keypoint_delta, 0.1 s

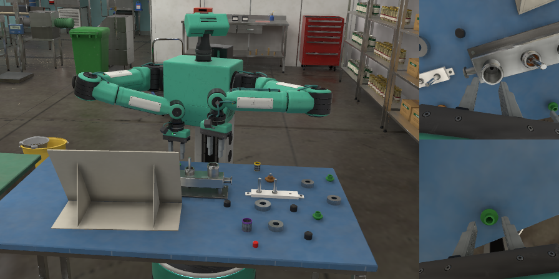R -131 738 1807, 0 100 0, -93 0 35, 42. L 33 626 1563, -1 100 0, -86 0 51, 34. Base. Camera 1634, 1 34 94, 100 -2 0

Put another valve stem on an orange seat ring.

R500500500 L553512496501500499501499499 B500500500
